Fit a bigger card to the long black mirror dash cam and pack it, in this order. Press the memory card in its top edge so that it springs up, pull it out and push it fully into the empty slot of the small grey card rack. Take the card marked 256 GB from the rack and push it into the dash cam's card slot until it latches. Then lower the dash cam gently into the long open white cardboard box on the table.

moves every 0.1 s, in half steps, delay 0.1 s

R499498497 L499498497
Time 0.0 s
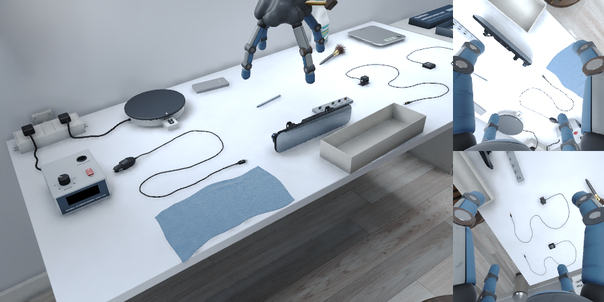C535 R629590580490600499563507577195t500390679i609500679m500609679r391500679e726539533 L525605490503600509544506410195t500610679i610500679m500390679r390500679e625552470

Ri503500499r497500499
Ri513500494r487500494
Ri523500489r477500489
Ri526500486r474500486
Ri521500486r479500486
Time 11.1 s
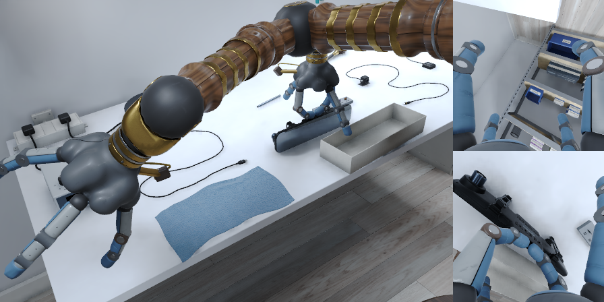C535 R551662516501600500586499550004t500489663i638500664m500512664r362500664e656599516 L420610363423564501563576484195t500610679i610500679m500390679r390500679e529572450

Ri495500504m500488492r505500503
Rt500508494i495500503m500488491r505500503
Ri495500503m500487491r505500503
Rt500509493i497500501m500486490r506500504
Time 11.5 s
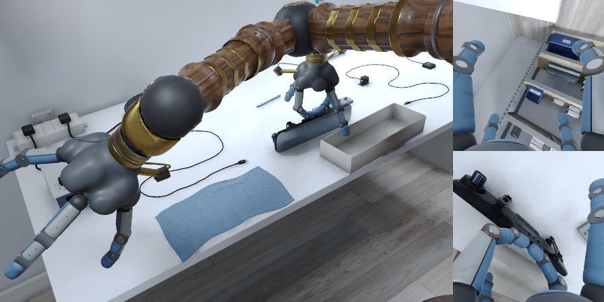C535 R551662516501600500586499550004t500489663i630500670m500512664r370500670e655599516 L420611363423564501563576484195t500610679i610500679m500390679r390500679e529572450

Ri496500502m500485489r505500503
Rt500510492i495500503r505500503
Ri494500503m500484488r505500502
Rt500511491i494500503m500483487r505500502
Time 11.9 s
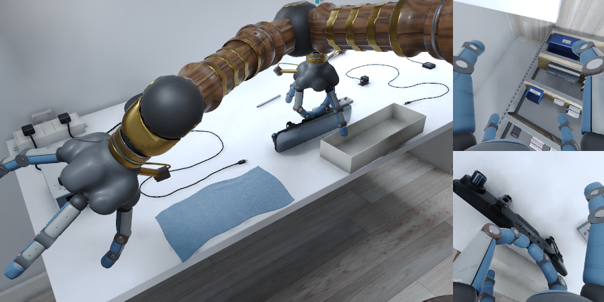C535 R551662516501600500586499550004t500489663i624500673m500512664r377500673e655599516 L420610363423564501563576484195t500610679i610500679m500390679r390500679e529572450

Ri495500502r504500502
Ri496500502r503500502
hold
R503498499i497500501r503500501
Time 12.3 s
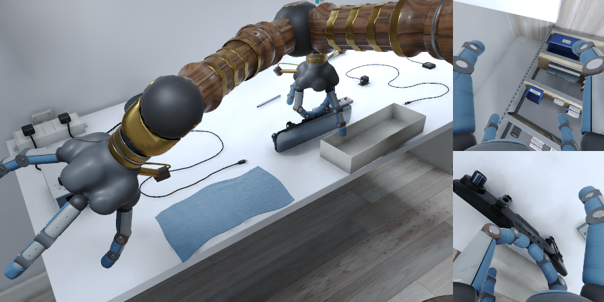C535 R551662516501600500586499550004t500489663i618500676m500512664r382500676e655599516 L420611363423564501563576484195t500610679i610500679m500390679r390500679e529572449

R503494499
R503492499
hold
R503492499
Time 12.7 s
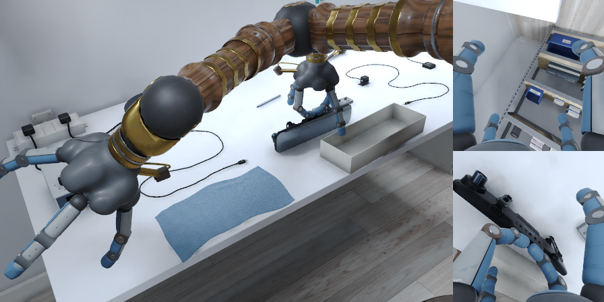C535 R551662516501600500586499550004t500489664i616500676m500512664r384500677e656599516 L420611363424564501563576484195t500610679i610500679m500390679r390500679e529572449

R503490499
hold
R503494499
hold
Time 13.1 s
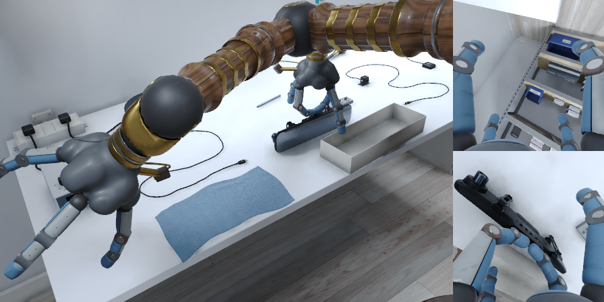C535 R551661516501600500586499550003t500489664i616500676m500512664r384500677e656598517 L420610363423564501563576484195t500610679i610500679m500390679r390500679e529572449

Rt500507495i500500501m500487490
hold
hold
Ri499500500
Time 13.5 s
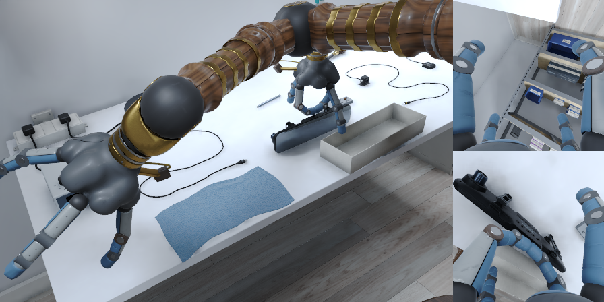C535 R551660516501600500586499550000t500493660i616500677m500507661r384500677e655598517 L420611363423564501563576484195t500610679i610500679m500390679r390500679e529572450

Rm500487490
Ri501500499m500488491r499500500
Rt500501497i511500495m500495494r490500495
Rt500493501i517500491m500505500r480500489
Rt500489502i521500487m500511502r477500486
Rt500491503i516500489r481500487
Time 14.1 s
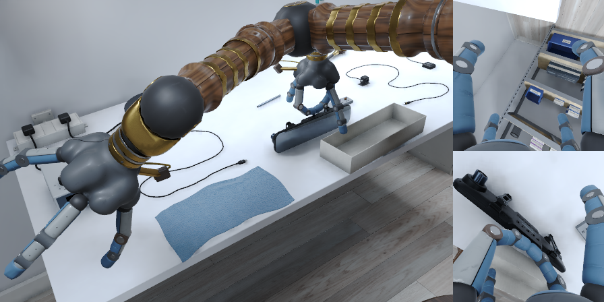C535 R551660516501600500586499550000t500489660i628500671m500509660r370500670e656598517 L420611363423564501563576484195t500610679i610500679m500390679r390500679e529572450

Ri514500489r488500490
Ri509500493
Ri506500495
Rm500499500
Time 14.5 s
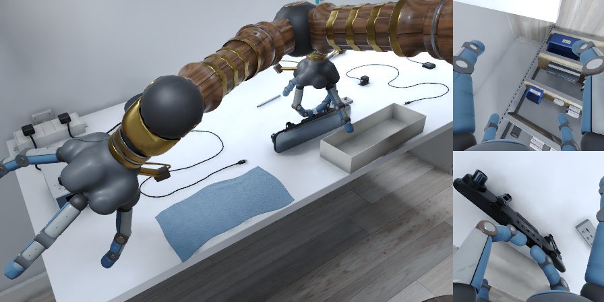C535 R551660516501600500586499550016t500482663i644500659m500518663r355500658e656598517 L420611363423564501563576484195t500610679i610500679m500390679r390500679e529572450

Rt500501500
hold
R503496499500498500500
R503490499500492500500
R503486499500484500500t500501500
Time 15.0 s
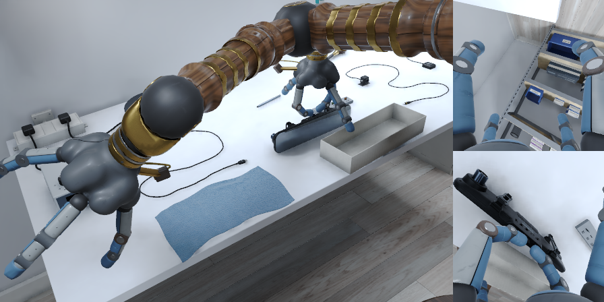C535 R551660516501600500585499553014t500483663i646500658m500517663r354500657e655598517 L420611363423564501563576484195t500610679i610500679m500390679r390500679e529572450

R503488499500474500500
R504492500500468500500
R504494502499466502500
R502496501499466502500e496484507
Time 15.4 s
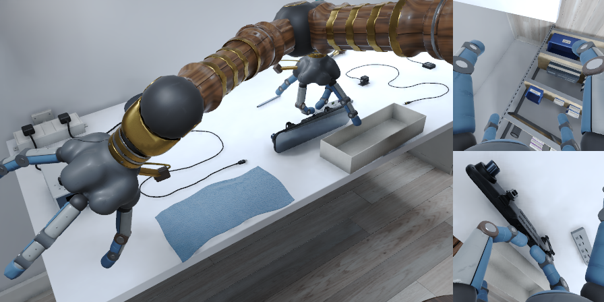C535 R552658516500600500571500571013t500484663i646500658m500517663r354500657e656596518 L420611363423564501563576484195t500610679i610500679m500390679r390500679e529572450

R502496501500466500500
R503494499500466500500
R504496500500466500500
R504496502500466500500
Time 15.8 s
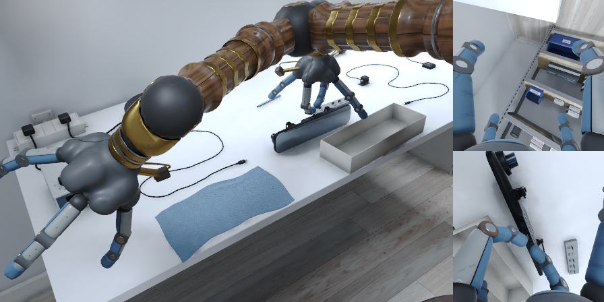C535 R552658516500600500550500587013t500484663i646500658m500517663r354500657e656593519 L420611363423564501563576484195t500610679i610500679m500390679r390500679e529572449

R504496502500466500500
R503496499500466500500e497484505
R503496499499466502500
R502496501499466502500
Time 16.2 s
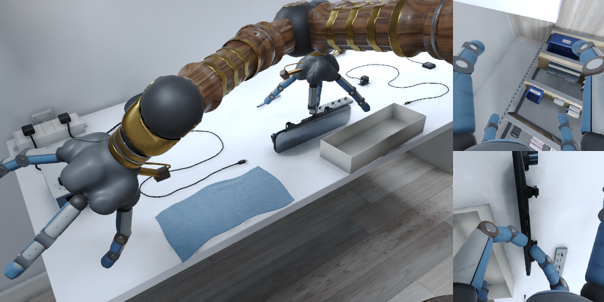C535 R552657516500600500525500597013t500484663i646500658m500517663r354500657e656590521 L420611363423564501563576484195t500610679i610500679m500390679r390500679e529572449

R504496502500466500500
R504496500500466500500
R503496499500466500500
R503496499500468500500
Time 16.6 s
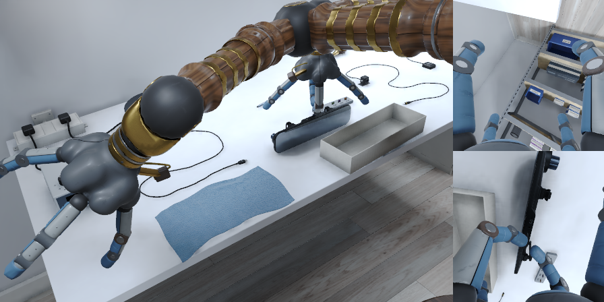C535 R552657517500600500498500600013t500484663i646500658m500517663r354500657e656589521 L420611363423564501563576484195t500610679i610500679m500390679r390500679e529572449

R502496501500468500500e494484504
R504496502500466500500
R504496502500466500500
R504496500500466500500
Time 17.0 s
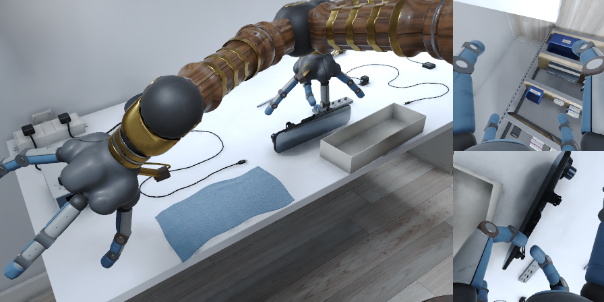C535 R552656517500600500472500596013t500484663i646500658m500517663r354500657e656586522 L420611363423564501563576484195t500610679i610500679m500390679r390500679e529572449

R503496499500468500500
R503496499500472500500
R503498499500478500500
R503498499500486500500
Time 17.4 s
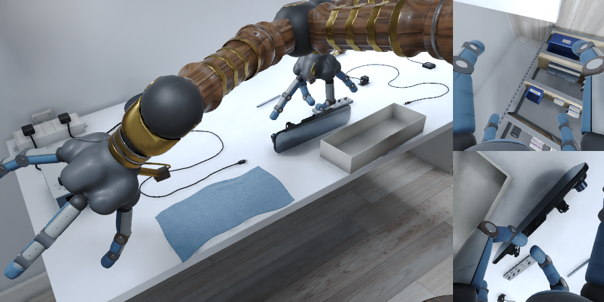C535 R552656517500600500452500588013t500484663i646500658m500517663r354500657e656585523 L420611363423564501563576484195t500610679i610500679m500390679r390500679e529572449

R503498499499494502500
hold
R503498499500500500500
R503498499
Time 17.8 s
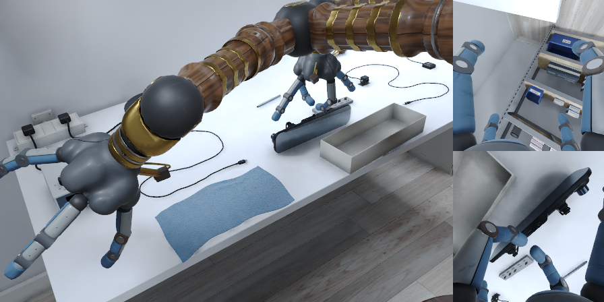C535 R552656517500600500450500586013t500484663i646500658m500517663r354500657e657585523 L420610363423564501563576484195t500610679i610500679m500390679r390500679e529572449

hold
hold
R500514496e493500496
R498526490
R500524491
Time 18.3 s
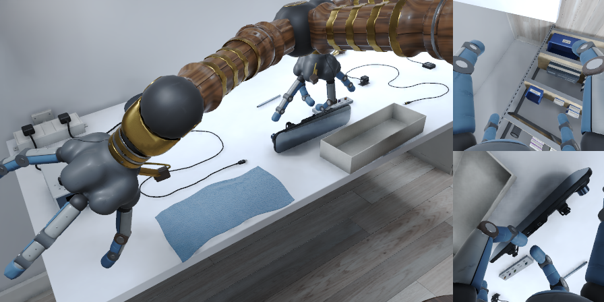C535 R552658516500600500450500586013t500484663i646500657m500517663r354500657e656586522 L420610363423564501563576484195t500610679i610500679m500390679r390500679e529572449

R502516496
R503512499
R503510499
R503506499
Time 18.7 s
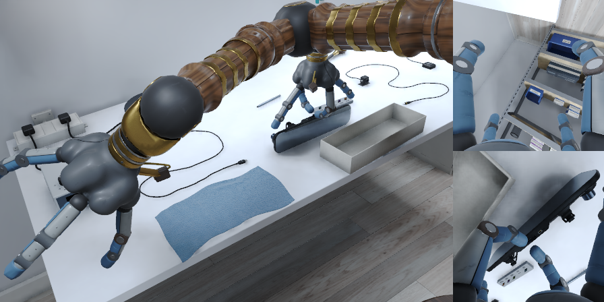C535 R551662515500600500450500586013t500484663i646500657m500517663r354500657e656588522 L420611363423564501563576484195t500610679i610500679m500390679r390500679e529572449

hold
hold
Rt500503500m500497500
Rt500505500m500495500
Rt500505500m500495500
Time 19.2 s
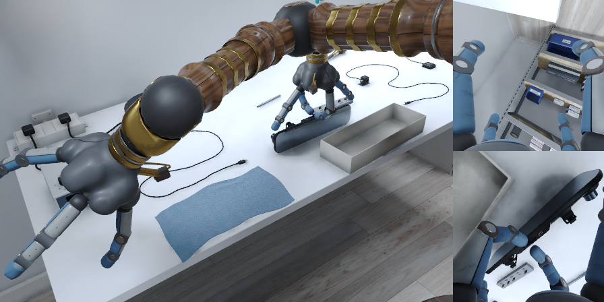C535 R551663515500600500450500586010t500486663i646500657m500516663r354500657e656588522 L420611363423564501563576484195t500610679i610500679m500390679r390500679e529572449

Rt500505500m500495500
Rt500505500m500499500
Rt500502500m500499499
Rt500501498i499500502m500495496r501500502
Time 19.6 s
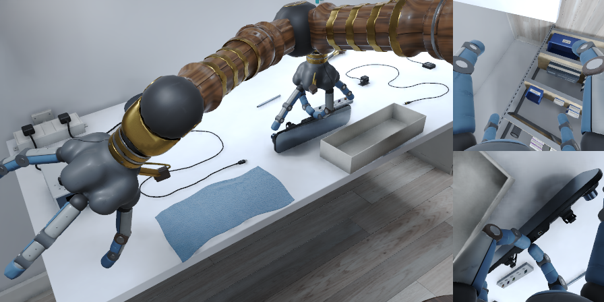C535 R551663516500600500450500586001t500492663i646500657m500513664r354500657e656588522 L420611363423564501563576484195t500610679i610500679m500390679r390500679e529572449

Rt500502496i494500505m500491493r504500504
Rt500504495i492500506m500488491r508500506
Rt500504496i492500506m500490492r508500506
Rt500505497i492500506m500490493r508500506
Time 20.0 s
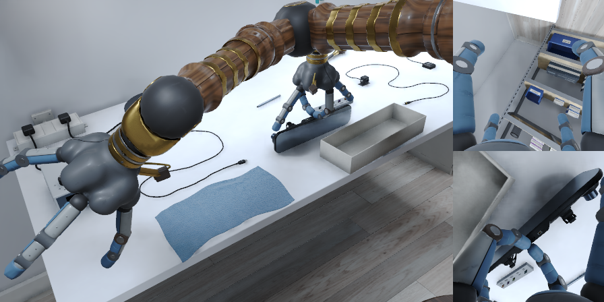C535 R551663516500600500450500586000t500491661i639500663m500511662r360500662e656588522 L420611363424564501563576484195t500610679i610500679m500390679r390500679e529572449

Ri492500505m500491493r508500506
Ri492500505r508500505
Ri492500505m500490493r508500505
R502496501t500505496i492499505r508500505
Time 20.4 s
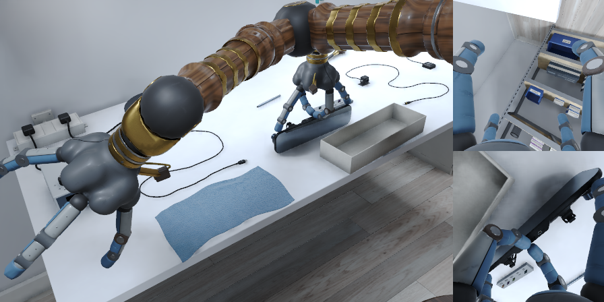C535 R551663515500600500450500586000t500492662i632501667m500507660r368501668e656588522 L420610363423564501563576484195t500610679i610500679m500390679r390500679e529572449

R502494501i492499505m500495497r508499505
R503490499t500506495i492499504r508499505
R503486499i493499504r508499505
R503482499i494499504r509499504
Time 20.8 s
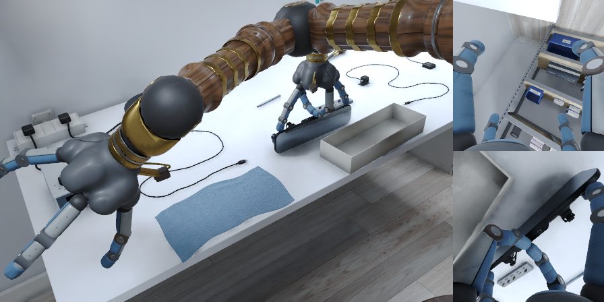C535 R551661515500600500450500586000t500492662i625501672m500507660r375501672e656587522 L420611363423564501563576484195t500610679i610500679m500390679r390500679e529572449

R503480499t500504497i495500503m500494496r507499504
R503478499i494500503r506500502
R503476499
R503482499t500505496r502500501
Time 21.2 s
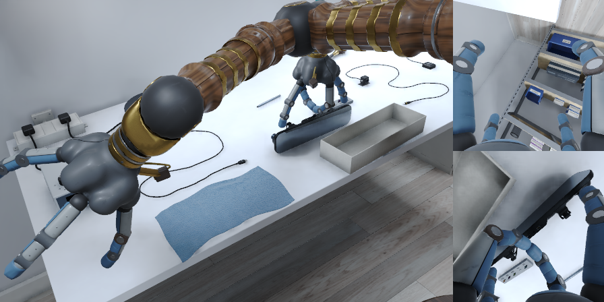C535 R551657516500600500450500586000t500492662i618500676m500507660r384500677e656585523 L420611363423564501563576484195t500610679i610500679m500390679r390500679e529572449

Ri498500501
hold
Rt500503498i493500503m500497498r506500503
Rt500500499i498500501m500501501r502500501
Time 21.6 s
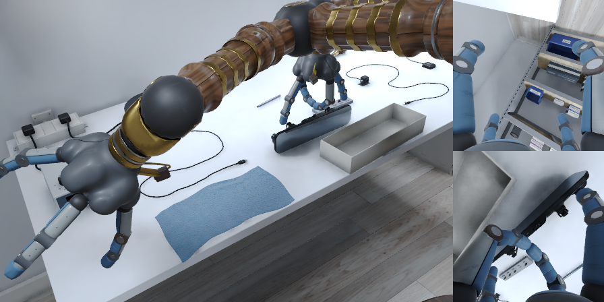C535 R551656516500600500450500586000t500492662i614500677m500507660r385500678e656585523 L420611363423564501563576484195t500610679i610500679m500390679r390500679e529572449

Rt500498500i505500498m500503501r495500497
Rt500494500i520500490m500506501r483500491
Rt500492501i529500483m500508502r471500483
Ri523500485r476500485
